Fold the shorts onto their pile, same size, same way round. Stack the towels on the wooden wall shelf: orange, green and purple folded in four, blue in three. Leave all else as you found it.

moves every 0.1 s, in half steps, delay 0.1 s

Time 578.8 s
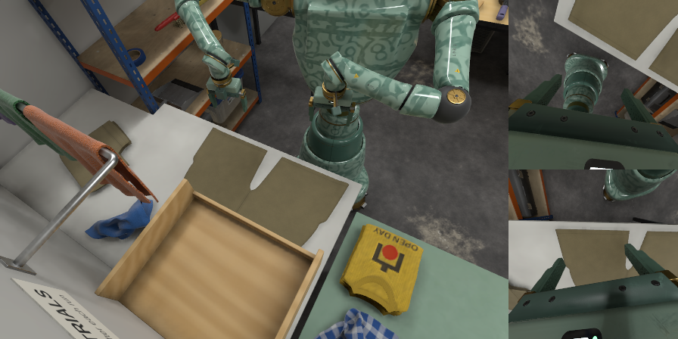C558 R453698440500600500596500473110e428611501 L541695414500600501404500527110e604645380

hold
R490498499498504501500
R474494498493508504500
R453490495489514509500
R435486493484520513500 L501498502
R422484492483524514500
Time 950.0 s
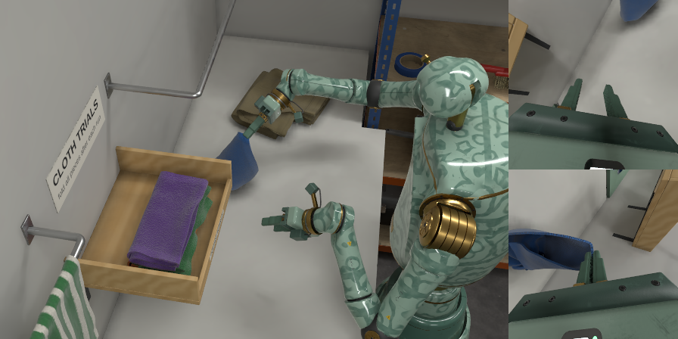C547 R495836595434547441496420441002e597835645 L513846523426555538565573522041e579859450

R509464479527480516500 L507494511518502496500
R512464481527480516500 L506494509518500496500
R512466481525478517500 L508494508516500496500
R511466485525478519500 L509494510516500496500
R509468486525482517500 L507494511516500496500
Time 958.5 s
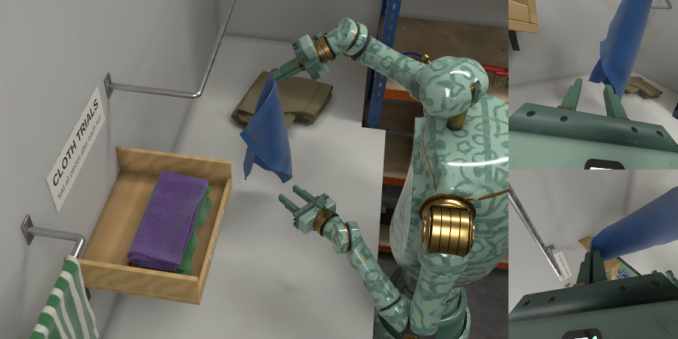C547 R515772585414550486549587508002e577790647 L525834541436509577577500564041e605866456

hold
hold
hold
hold
hold
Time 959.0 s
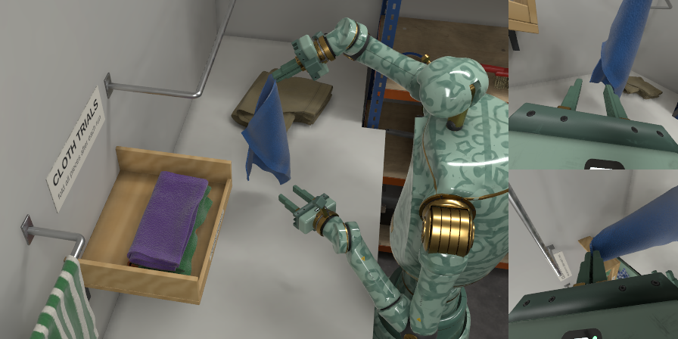C547 R515772585414550486549587508002e577790647 L525834541436509577577500564041e605866456

hold
hold
hold
hold
hold
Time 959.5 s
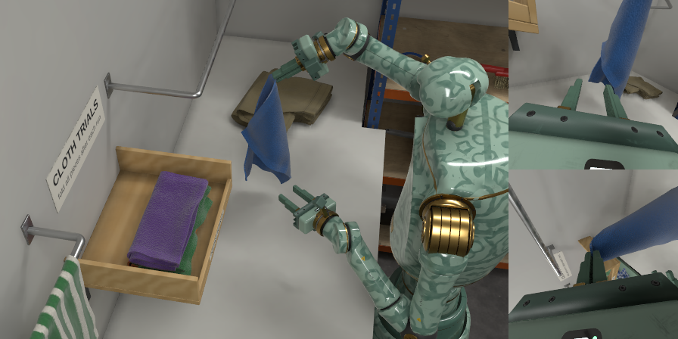C547 R515772585414550486549587508002e577790647 L525834541436509577577500564041e605866456

hold
hold
hold
hold
hold
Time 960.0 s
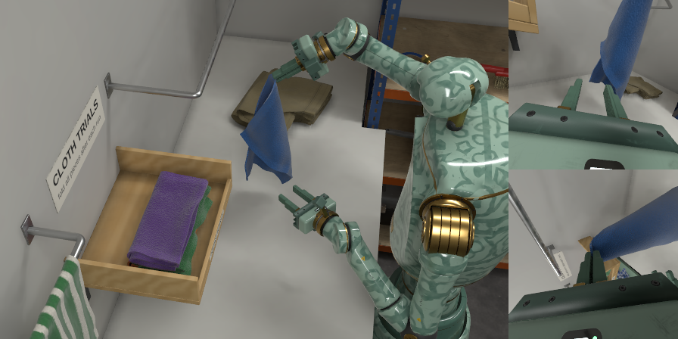C547 R515772585414550486549587508002e577790647 L525834541436509577577500564041e605866456

hold
hold
hold
hold
hold
hold
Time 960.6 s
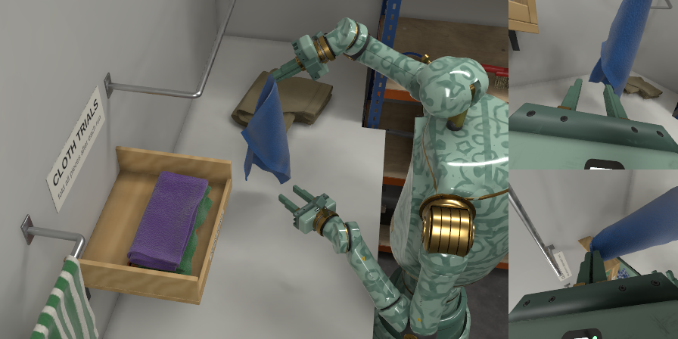C547 R515772585414550486549587508002e577790647 L525834541436509577577500564041e605866456

hold
hold
R501500498506494501500
R499500496515488501500
R497500495521482501500
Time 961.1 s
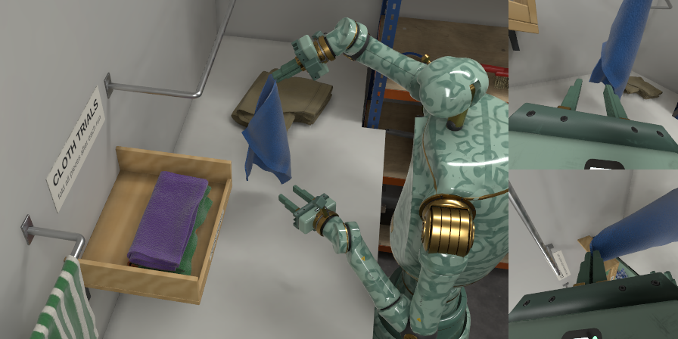C547 R515772585415550485549586512002e577791647 L525834541436509577577500564041e605866456

R497498495527478502500
R497498495529476501500
R498498492529476501500e489504488
R498500492529476501500
R496500493530474503500
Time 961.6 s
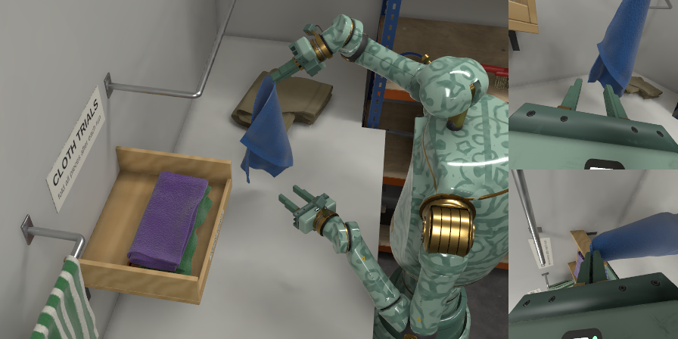C547 R514772583418554481543580541002e576791646 L525834541436509577577500564041e605866456

R497500495530474503500
R497500495530474503500
R496498493530474503500
R496498493528474504500
R497498495528474504500
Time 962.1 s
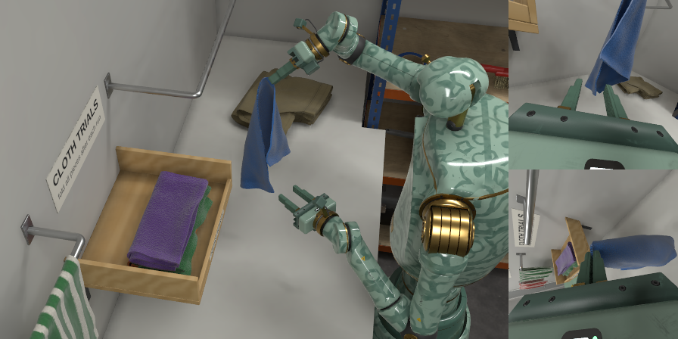C547 R512772581422558476526565572002e573792643 L525834541436509577577500564041e605866456

R499500494528474504500
R498500492528474504500
R498500492528472504500
R496500493528472506500
R497498495528472506500e488506484
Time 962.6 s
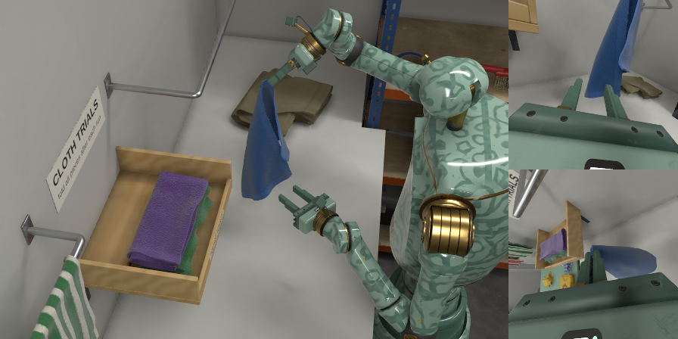C547 R512773580426562473507547588002e572791641 L525834541436509577577500564041e605866456

R496498493526472506500
R496500493526472506500
R496502493526472506500
R497500495526472506500
R497498495526472506500
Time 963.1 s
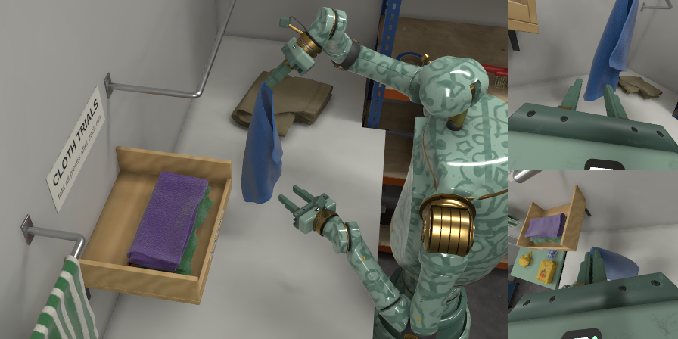C547 R510773578431565470479522595002e569792637 L525834541436509577577500564041e605866456

R498498492526472506500
R498498492524472507500
R497500495524470507500
R497500495524470507500
R496500493524470507500
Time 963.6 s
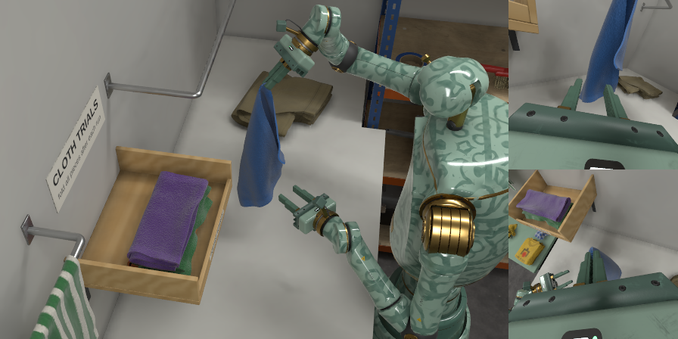C547 R509773577435569467456501590002e567792635 L525834541436509577577500564041e605866456

R496498493522470507500
R498498492522470507500e490504484
R499500494525470508500e489504482
R497500495525470508500
R496500493522470507500
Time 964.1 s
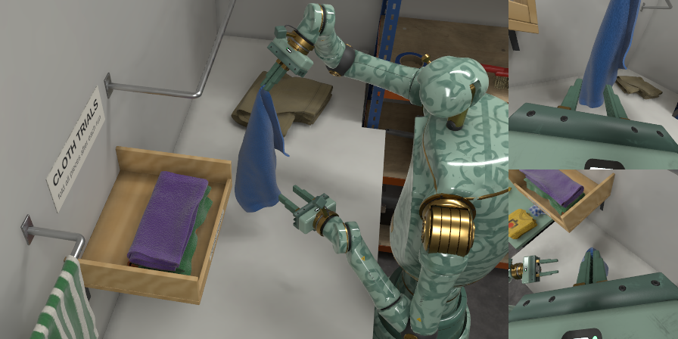C547 R508773575440572465432478570002e564792630 L525834541436508577577500564041e605866456

R497498495522470507500
R499498494521468509500
R499498494521468509500
R497500495522470507500
R496500493522470507500
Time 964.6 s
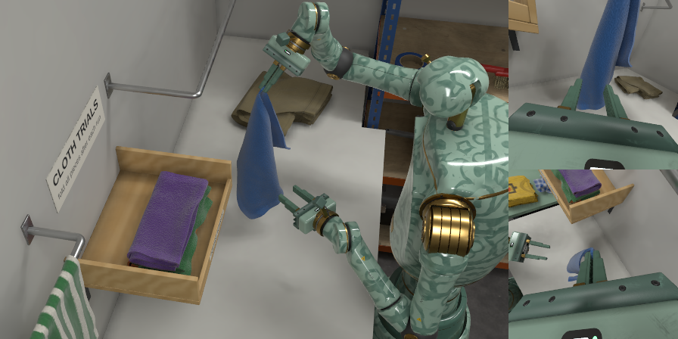C547 R507773573444575463420463546002e563792627 L525834541436509577577500564041e605866456

R499500494518474506500
R499500496512482505500
R500498498507490502500
R500498500502496501500
hold
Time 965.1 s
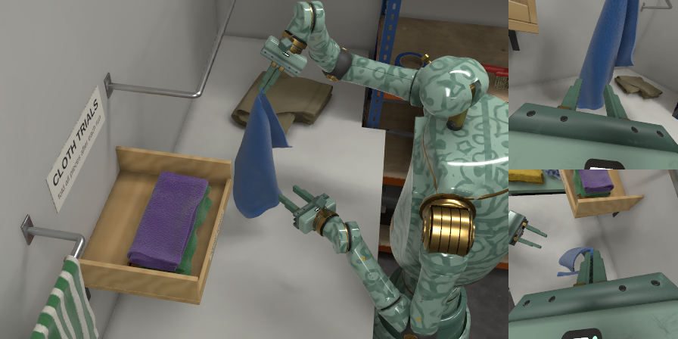C547 R506774572448577463415455527002e561791625 L525834541436509577577500564041e605866456

hold
hold
hold
hold
hold
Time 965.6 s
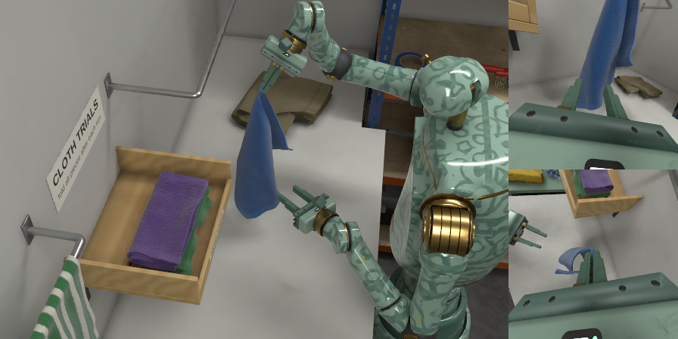C547 R506774572447577463415455527002e561791625 L525834541436509577577500564041e605866456

hold
hold
hold
hold
hold
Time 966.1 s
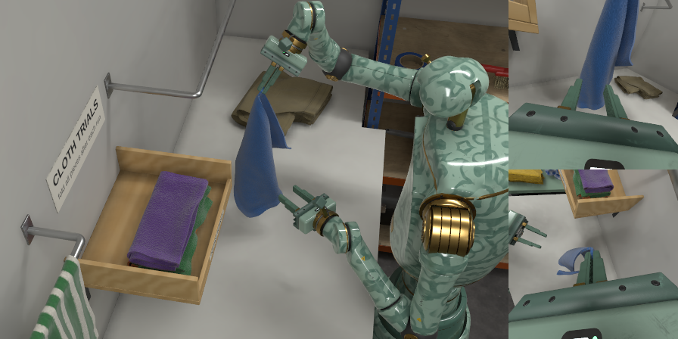C547 R506774572447577463415455527002e561791625 L525834541436509577577500564041e605866456

hold
hold
hold
hold
hold
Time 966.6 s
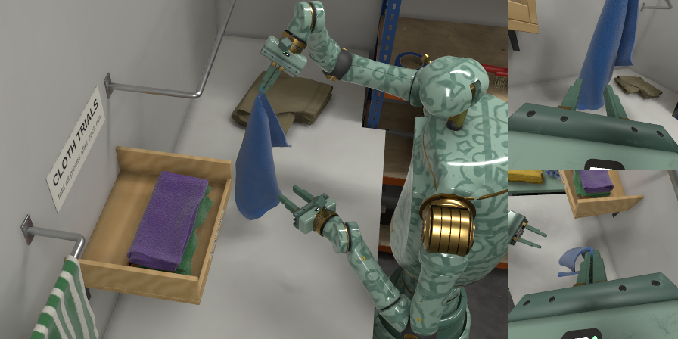C547 R506774572447577463415455527002e561791625 L525834541436509577577500564041e605866456

L502490508497502497500
L504478518495504495500
L507466531490506494500
L510460541487508491500
L512458549487508489500
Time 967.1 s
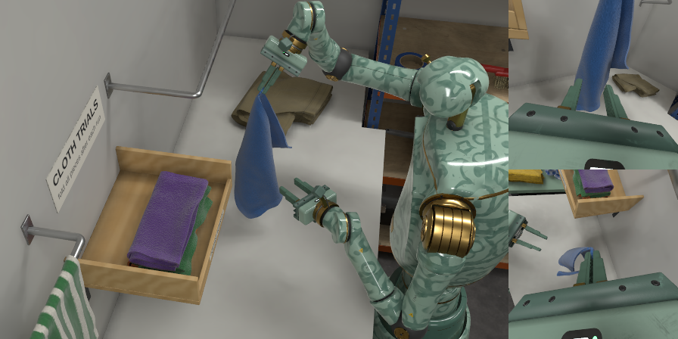C547 R506774572447577463415455527002e561791625 L526829545439515578579501561041e600867460

L511464553485510489500e432490576
L512472557485510489500
L512480559485510487500
L509488562487508489500
L507496562490506494500
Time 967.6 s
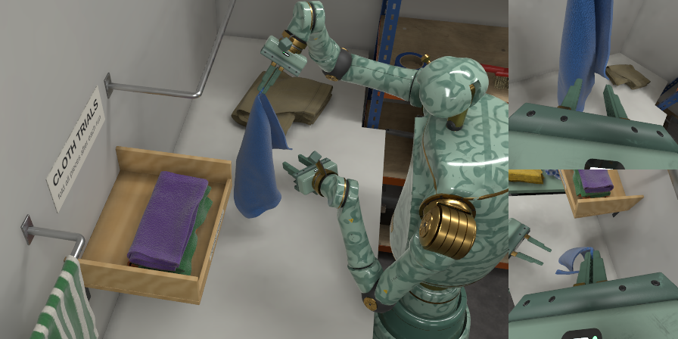C547 R506774572447577463415455527002e561791625 L529821560448531580584500554041e583863479

L502502551495504497500
L500504535
L500500518
L501500506
hold
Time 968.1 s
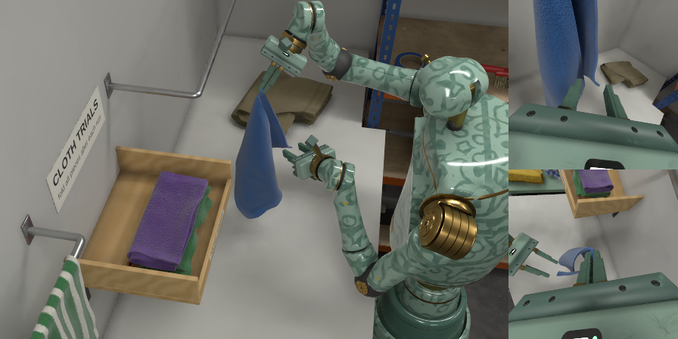C547 R506774572447577463415455527002e561791625 L529822570451535580585500553041e579860489

hold
hold
hold
L500500498
hold
hold
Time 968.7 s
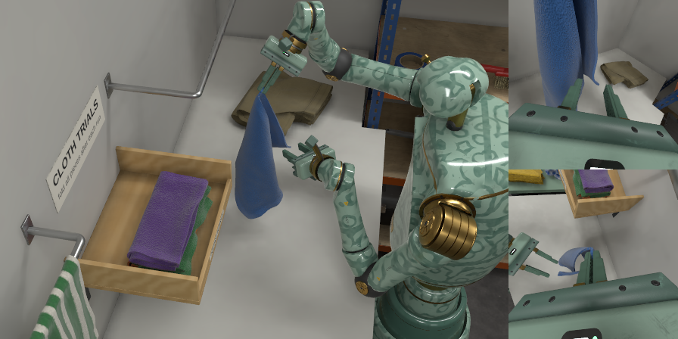C547 R506774572447577463415455527002e561791625 L529822570451534580585500553041e579860489

hold
hold
hold
hold
hold
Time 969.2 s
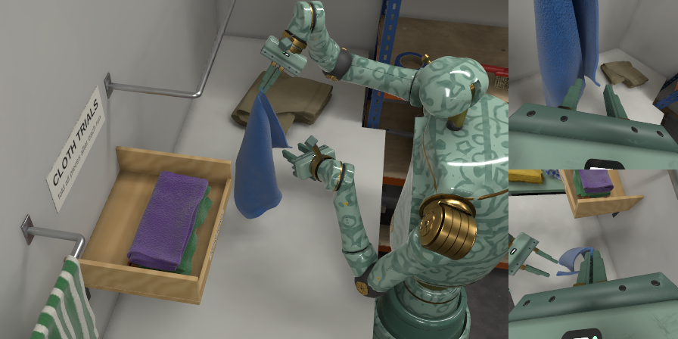C547 R506774572447577463415455527002e561791625 L529822570451534580585500553041e579860489

hold
hold
hold
hold
L499502504
L495504512500500500497
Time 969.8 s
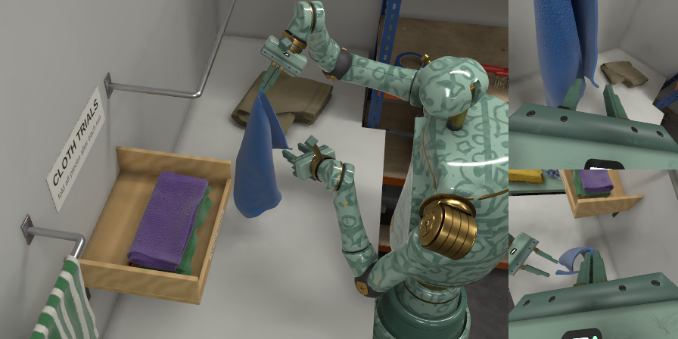C547 R506774572447577463415455527002e561791625 L529822570451534580585500553041e579860489

L490506519
L487510524
L486510526
L483510525
L488508519
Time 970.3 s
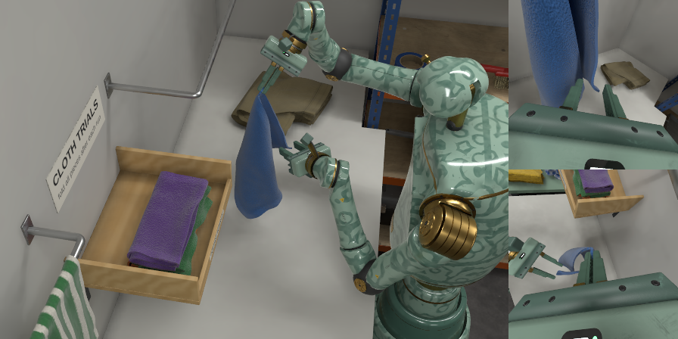C547 R506774572447577463415455527002e561791625 L526824575451535580585500553038e578859490

L491506514
hold
hold
hold
L502500500500500500484
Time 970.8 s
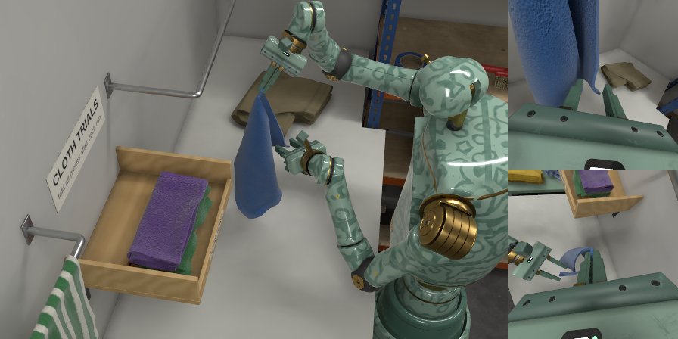C547 R506774572447577463415455527002e561791625 L524825578451534580585500553038e577859492

hold
hold
hold
L500498500500500500490
L500498500500500500490
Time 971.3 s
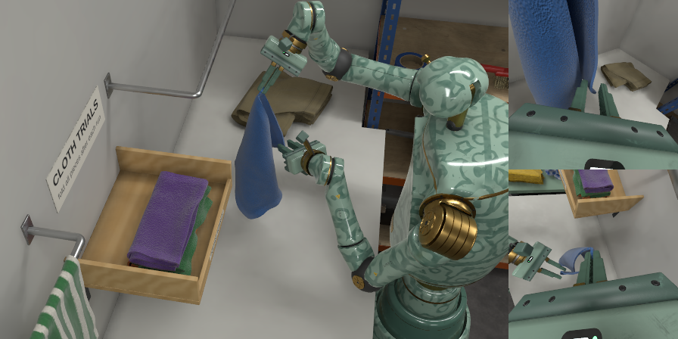C547 R506774572447577463415455527002e561791625 L524826578451534580585500553022e577859492

L502498500500500500494
L502500500500500500494
hold
hold
hold
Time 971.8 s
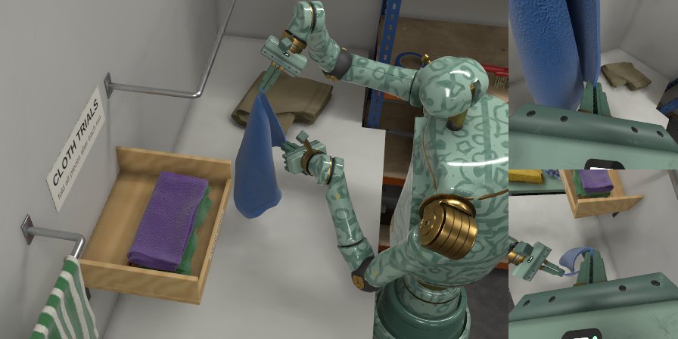C547 R506774572447577463415455527002e561791625 L524826578451535580585500553003e577859492

hold
hold
hold
hold
hold
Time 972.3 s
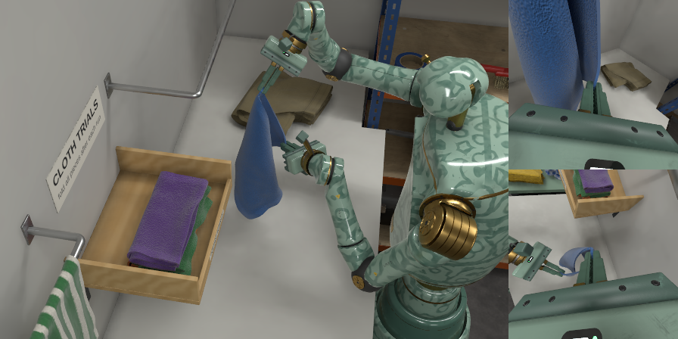C547 R506774572447577463415455527002e561791625 L524826578451535580585500553003e577859492

hold
hold
hold
hold
hold
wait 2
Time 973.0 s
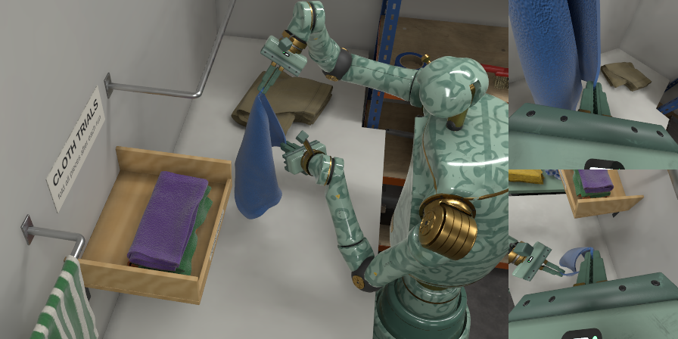C547 R506774572447577463415455527002e561791625 L524826578451535580585500553003e577859492

hold
hold
hold
hold
hold
